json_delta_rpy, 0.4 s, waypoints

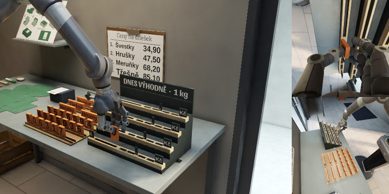R 534 -372 988, 19 5 -98, 95 24 20, 8, tips 0 0 170, 30 37 178, 0 30 179, -30 37 178. Camera -56 -1275 1517, 61 71 -34, 76 -65 0

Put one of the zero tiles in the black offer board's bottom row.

{"arm": {"position": {"x": 56.8, "y": -153.9, "z": 5.1}, "rotation": {"roll": 0.1, "pitch": -1.2, "yaw": 0.1}, "grip": 0.00, "thumb": {"thumb_x": 0.0, "thumb_y": 1.8, "thumb_z": -0.8}, "index": {"index_x": 0.0, "index_y": -0.3, "index_z": -0.1}, "middle": {"middle_x": 0.0, "middle_y": -4.4, "middle_z": -0.9}, "ring": {"ring_x": 0.0, "ring_y": -0.3, "ring_z": -0.1}}}
